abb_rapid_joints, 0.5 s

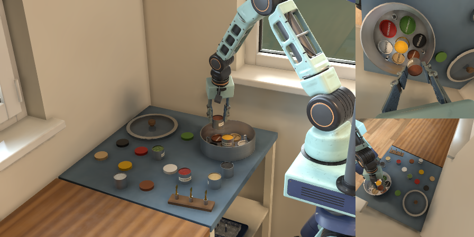R joints 14 33 -8 111 -11 23 42, 508 -222 107, 17 -22 -96, 79 62 0, 44. Torso joints 380. Base. Camera -254 1245 990, 48 -74 -47, -85 -52 -5
MoveAbsJ [14.0,33.2,-7.9,110.9,-11.0,22.7,41.6], vmax, fine, tool0;
g_MoveTo 44.3;
Set_torso [380.4];
Set_base [0.0,0.0,0.0];

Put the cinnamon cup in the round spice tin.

MoveAbsJ [12.5,37.4,-9.4,111.0,-10.8,18.7,44.0], vmax, fine, tool0;
g_MoveTo 38.7;
